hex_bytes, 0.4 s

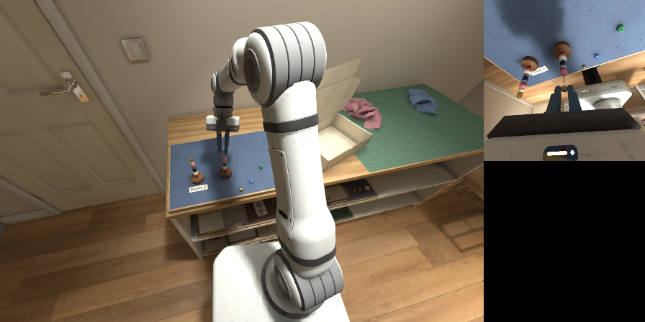R -69 500 466, -4 87 -50, 100 0 -9, 13. Camera 1456, 0 77 64, 100 0 0

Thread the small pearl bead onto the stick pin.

836803870800800800EE7
